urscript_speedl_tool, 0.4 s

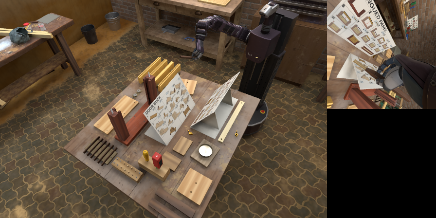R 135 855 1151, -62 79 -6, 41 26 -87, 8, tips 10 30 103, 21 50 104, 1 51 104, -8 34 48, -16 30 49. Base. Camera 1232, -6 77 64, 100 8 0

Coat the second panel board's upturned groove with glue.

speedl(in_tool([0.000, -0.003, 0.002, 0.00, 0.00, 0.00]), a=5)
rq_move(255)
set_thumb([0.000, 0.000, 0.000])
set_index([0.000, 0.000, 0.000])
set_middle([0.000, 0.000, 0.000])
set_ring([0.000, 0.000, 0.000])
set_little([0.000, 0.000, 0.000])
set_base([-0.008, 0.039, -0.016])
